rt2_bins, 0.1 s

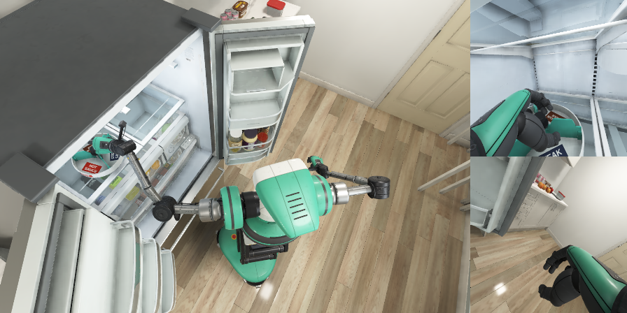R 349 -404 136, 18 -3 -98, 97 -17 18, 29, tips 15 25 124, 23 69 125, 7 69 126, -10 40 66, -22 39 60. L 412 772 585, 58 28 -76, 1 -94 -33, 44, tips 15 -17 125, 24 -76 125, 6 -76 125, -10 -40 66, -21 -39 60. Base. Camera -319 283 1615, 47 -11 -87, -16 -99 4

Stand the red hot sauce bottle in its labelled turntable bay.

0 128 128 128 128 128 128 177 128 128 128 128 128 128 128 128 128 128 128 128 128 128 128 144 109 129 139 124 132 139 128 128 128 128 128 128 128 128 128 128 128 128 128 128 128 128 128 128
